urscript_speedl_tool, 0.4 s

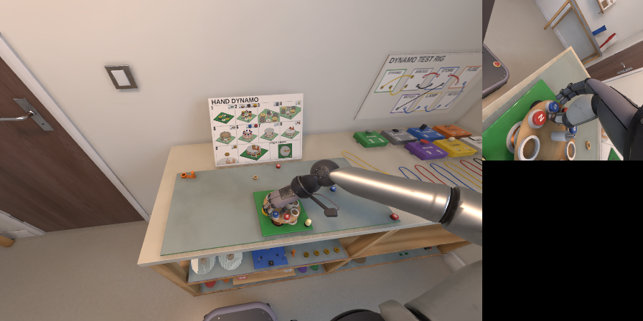R 113 481 260, -4 100 6, -99 -3 -13, 25, tips 12 21 105, 20 58 105, 5 59 106, -8 34 55. Base. Camera 544, 0 69 72, 100 0 0

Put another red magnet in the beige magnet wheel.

speedl(in_tool([-0.148, -0.048, -0.093, 0.04, 0.03, 0.39]), a=5)
rq_move(167)
set_thumb([0.000, -0.003, 0.000])
set_index([0.000, 0.003, 0.000])
set_middle([0.000, 0.002, 0.000])
set_ring([0.000, 0.000, 0.000])
set_base([0.000, 0.000, 0.000])
